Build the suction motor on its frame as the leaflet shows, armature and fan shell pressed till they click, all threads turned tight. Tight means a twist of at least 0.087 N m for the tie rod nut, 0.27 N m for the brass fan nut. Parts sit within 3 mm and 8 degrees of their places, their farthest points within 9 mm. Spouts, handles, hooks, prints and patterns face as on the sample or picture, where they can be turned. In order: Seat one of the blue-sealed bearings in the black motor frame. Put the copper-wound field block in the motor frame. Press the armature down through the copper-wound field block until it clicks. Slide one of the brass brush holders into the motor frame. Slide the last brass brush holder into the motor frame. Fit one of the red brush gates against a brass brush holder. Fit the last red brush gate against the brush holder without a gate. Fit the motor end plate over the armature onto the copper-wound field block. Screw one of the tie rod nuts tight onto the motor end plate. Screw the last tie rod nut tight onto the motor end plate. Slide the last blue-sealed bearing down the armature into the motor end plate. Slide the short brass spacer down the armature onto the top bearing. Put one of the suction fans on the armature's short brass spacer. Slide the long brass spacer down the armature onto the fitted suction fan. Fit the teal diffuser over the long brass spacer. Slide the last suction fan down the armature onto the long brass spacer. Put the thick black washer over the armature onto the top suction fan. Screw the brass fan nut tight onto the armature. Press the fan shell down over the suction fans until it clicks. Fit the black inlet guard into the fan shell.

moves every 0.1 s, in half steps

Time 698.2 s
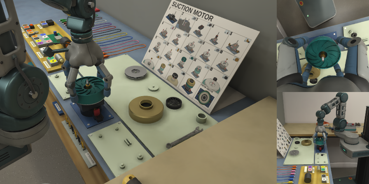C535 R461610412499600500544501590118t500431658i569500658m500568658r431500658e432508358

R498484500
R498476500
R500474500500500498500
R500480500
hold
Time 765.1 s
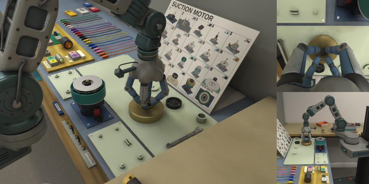C535 R507621409500600500521500598029t500476656i523500655m500524655r477500655e458516374

Rt500504498i494500498m500494498r506500498
Rt500504499i494500498m500493498r507500498
Rt500504499i492500497m500492497r508500497
Rt500505498i491500496m500491496r509500496
Ri490500496m500489496r510500496
Rt500506497i489500495m500488495r512500495
Rt500507497i488500494m500487494r513500494
R500502500i486500494m500486494r514500494
R500488500t500508496i485500493m500485493r515500493
R496470499t500509496i484500492m500484492r516500492
R487450502t500510495i483500491m500482491r517500491
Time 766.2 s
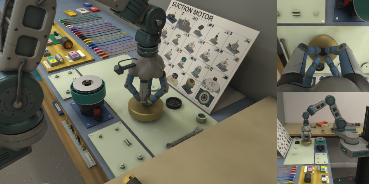C535 R507617409500600500521500598026t500478655i523500656m500523656r477500656e457515373

R473438503t500511495i482500491m500481491r518500491
R455426503i481500490m500481490r519500490
R436416504
R427410506
R426414506
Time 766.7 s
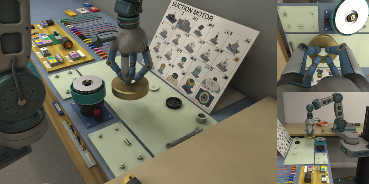C535 R492596410501600500521500598026t500478655i523500656m500523656r477500656e442509366

R430434505
R438458504
R456478504
R469490504
R460492505
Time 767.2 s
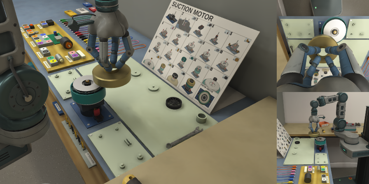C535 R479588411501600500521500598026t500478655i523500656m500523656r477500656e432507358

R442490505
R422492505
R415498506
R436508506
R463518503
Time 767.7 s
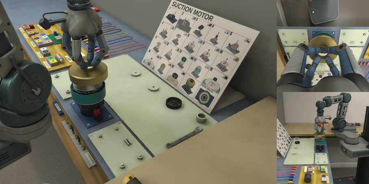C535 R462587412501600500521500598026t500478655i523500656m500523656r477500656e427509350

R485516501
hold
hold
hold
R500508500
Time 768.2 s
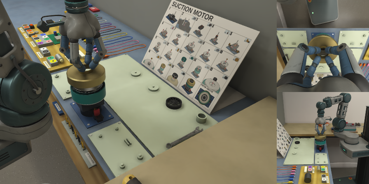C535 R460589412500600500521500598026t500478655i523500656m500523656r477500656e427509350

R500520500502502498500
R500526500
R500524498500500500500
R500516500
R500506500
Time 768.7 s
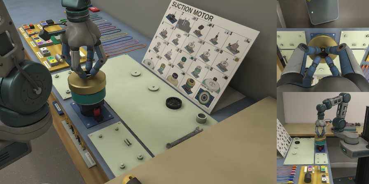C535 R460595412500600500522500598026t500478655i523500656m500523656r477500656e428508351

hold
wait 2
R500502500
R500504500
R500506500
R500508500
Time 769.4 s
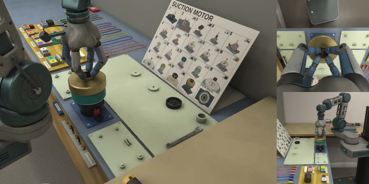C535 R460596412501600501522499598026t500478655i523500656m500523656r477500656e428508351

R500510500
R500510500
R500508500
R500506500
hold
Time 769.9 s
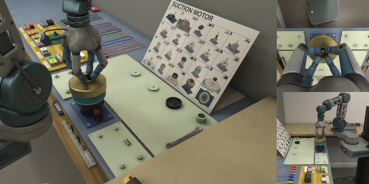C535 R460598412501600501522499598026t500478655i523500656m500523656r477500656e428508352

hold
R500508500
R500514500
R500520500
R500526500500500500500
hold
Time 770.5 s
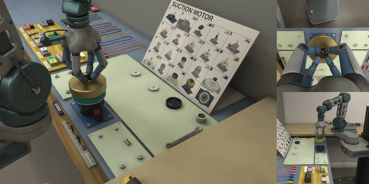C535 R460599412501600501522498598026t500478655i523500655m500523656r477500656e428508352

hold
R500518500
R500512500
R500506500
R500500500
hold
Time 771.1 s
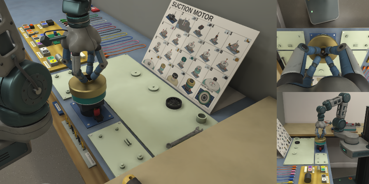C535 R460599412501600501522499598026t500478655i523500655m500523656r477500656e428508352

hold
Ri482500491
Rt500505497i489500494m500488494r511500494
Rt500494500i503500499m500503499r497500499
Rt500486502i514500502m500513502r487500502
Rt500484502i516500502m500515502r484500502
Rt500489502r487500502
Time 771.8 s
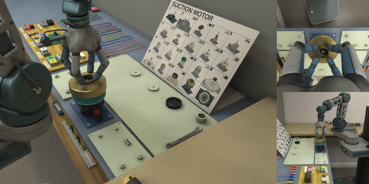C535 R460599412501600501522499598051t500464657i534500657m500534657r466500657e428508352

Rt500496501i506500501m500506501r494500501
hold
R500498500
R500492500
R500486500
R500482500e505498495
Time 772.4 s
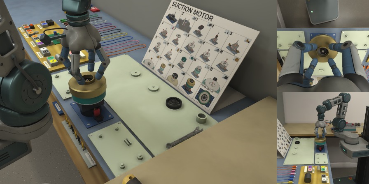C535 R460598412501600501522499598056t500462658i538500657m500538658r462500657e428508352

R500484500498500502500
R500490498
hold
R500500502
hold
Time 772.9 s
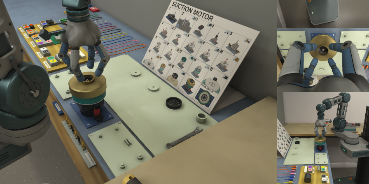C535 R460595412500600500522500598056t500462658i538500657m500538658r462500657e429508351

R502500500t500494500i506500500m500506500r494500500
R512492500t500493500m500507500r493500500
R528486503i506500500
R554490506
R578496507
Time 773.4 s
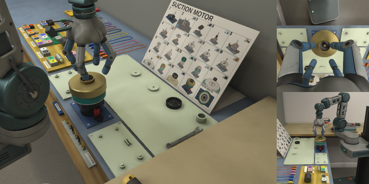C535 R466593413500600500522500598070t500456658i544500657m500544658r456500658e430508354

R582504506
R570508505
R546508505
R530506504
R534510503
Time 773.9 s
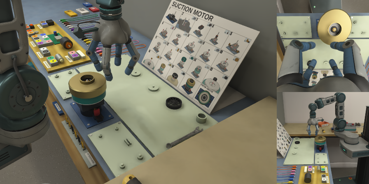C535 R482594414499600500522500598070t500455658i545500657m500545658r455500658e437508363

R548518503
R572530508
R588542509
R596550508
R600552507
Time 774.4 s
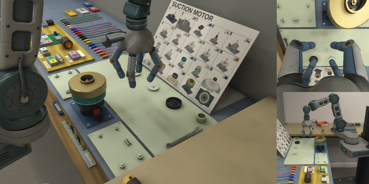C535 R501603416499600500522501598070t500455658i545500657m500545658r455500658e450511373

R602552510
R600552511
R594550510
R584544508
R564534506
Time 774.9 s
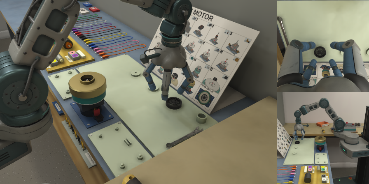C535 R526616418499600500522501598070t500455658i545500657m500545658r455500658e470523384

R542522504
R520510502
hold
hold
hold
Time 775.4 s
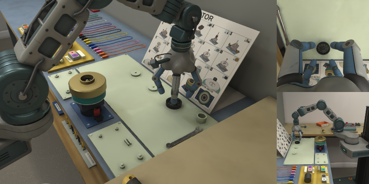C535 R532619419500600500522500598070t500455658i545500657m500545658r455500658e474526386

R500512502
R500524502
R500530502
R500528502
R500524502
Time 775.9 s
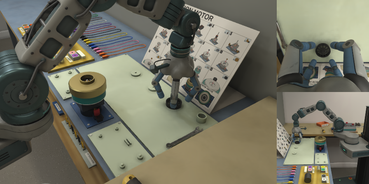C535 R532625419500600500522500598070t500455658i545500657m500545658r455500658e476528387

R500518500
R500516500e503510494
R500516500
R500510498
R500504500
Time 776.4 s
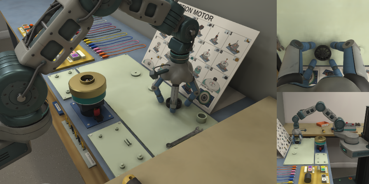C535 R532629419500600500522500598070t500455658i545500657m500545658r455500658e477531387

hold
hold
Rt500505500i495500500m500495500r505500500
hold
Rt500505500i495500500m500495500r505500500
Rt500505500i495500500m500495500r505500500
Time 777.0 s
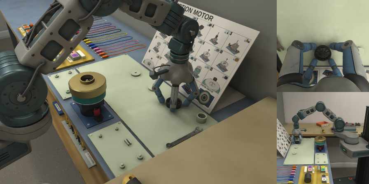C535 R532629419500600500522500598061t500460658i540500657m500540658r460500658e477531387

Rt500505500i495500500m500495500r505500500
Rt500505500i495500500m500495500r505500500
Rt500505500i495500500m500495500r505500500
Rt500501500i499500500m500498500r501500500
Rt500505498i492500497m500491497r508500497
Rt500510496i485500495m500484494r515500495
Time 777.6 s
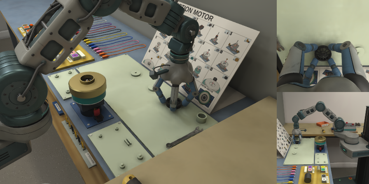C535 R532629419500600500522500598053t500465658i536500658m500536658r464500658e477531387

Rt500513495i481500493m500480492r519500493
hold
hold
hold
R498484500
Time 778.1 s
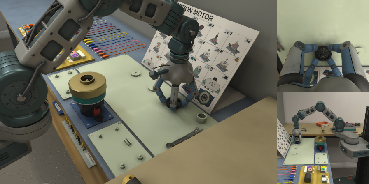C535 R532629419500600500522500598050t500466657i535500657m500535657r465500657e477531387

R494466499
R480454498
R464450497
R438448494
R414446492
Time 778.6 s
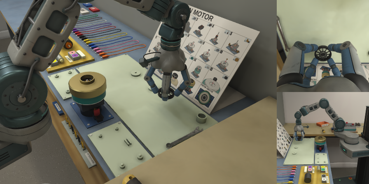C535 R522617418501600500522500598050t500466657i535500657m500535657r465500657e469522383

R400446491500502500500
R398444490
R398444490500502502500
R396444488
R396446490500502502500
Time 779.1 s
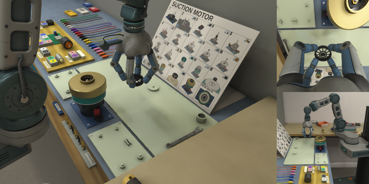C535 R495602415502600500523499597050t500466657i535500657m500535657r465500657e447510371

R394450490
R392458491
R390468489499502504500
R394480490
R404492492500502502500
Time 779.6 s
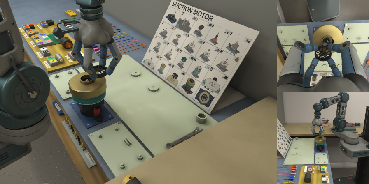C535 R467593412501600500525499597050t500466657i535500657m500535657r465500657e430507356

R434508495
R466520497
R487516502
R496506501
R498500500500500502500
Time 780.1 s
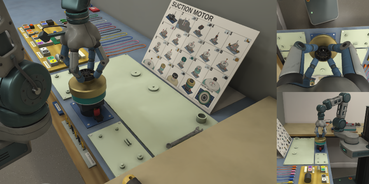C535 R460596412501600500525500597050t500466657i535500657m500535657r465500657e428508351

hold
hold
hold
R502500500500500502500
R502504502
R500508502500500502500
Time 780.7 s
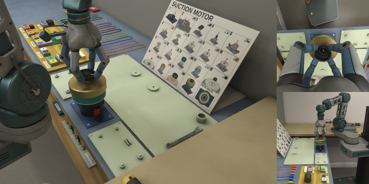C535 R461597412499600500526500597050t500466657i535500657m500535657r465500657e428508352

R498510502
R500510500
R500510500
R500512500
R500514500
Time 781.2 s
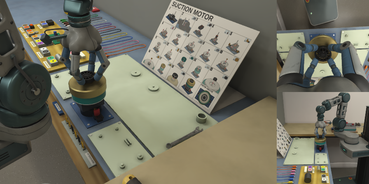C535 R460599412499600500526500597050t500466657i535500657m500535657r466500657e429508353

hold
hold
hold
R500500500
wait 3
Rt500510496i484501494m500484494r515501494
Rt500504499i493500498m500493498r506500498
Rt500499500i501500500m500501500r499500500
Rt500497500i503500500m500503500r497500500
Rt500496500i504500500m500504500r496500500
hold
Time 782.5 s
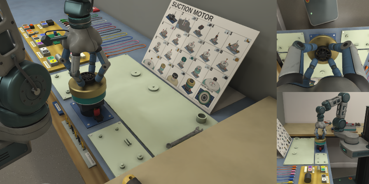C535 R460600412499600500525500597056t500463657i538500657m500538657r463500657e429508354

Rm500501500
Rt500499500
Rt500499500
R500496500m500501500
R498492500r499500500
R498486500
R498478500500500498500
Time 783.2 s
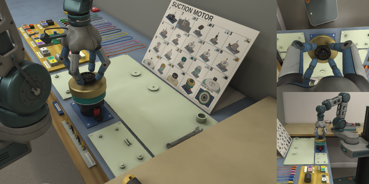C535 R460598412499600500526500597061t500460657i539500657m500540657r460500657e429508353

R500482498
hold
hold
hold
R500500502t500503500i497500500m500497500r503500500
Rt500512500i488500500m500488500r512500500
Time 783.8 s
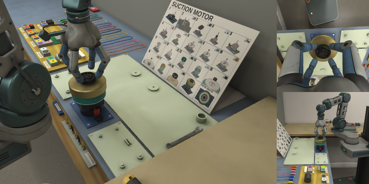C535 R460596412500600500526500597061t500460657i539500657m500540657r460500657e428508352

hold
Rt500510500i490500500m500489500r511500500
Rt500508497i487500495m500487495r513500495
Rt500502500i497500500m500497500r503500500
R500502500t500509496i486500494m500486494r514500494
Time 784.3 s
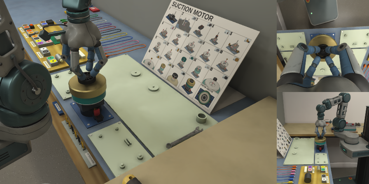C535 R460596412500600500526500597029t500476656i523500655m500523655r477500655e428508352

R500504500t500497501i503500502m500503502r496500502
R500506500t500507497i489500495m500489495r511500495
R500510500t500495502i507500503m500507503r493500503
R500512500t500497502r495500503
R500514500
